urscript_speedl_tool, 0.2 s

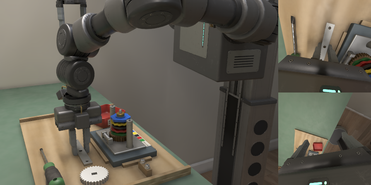R -257 70 1119, 0 100 0, 49 0 87, 110. L -155 367 663, 0 100 0, 89 0 46, 21. Camera 1239, 0 30 95, 100 0 0

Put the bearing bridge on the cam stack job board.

speedl(in_tool([0.000, 0.000, 0.000, 0.00, 0.00, 0.00]), a=5) # right
rq_move(0) # right
speedl(in_tool([-0.002, 0.003, 0.001, 0.00, 0.00, 0.00]), a=5) # left
rq_move(161) # left
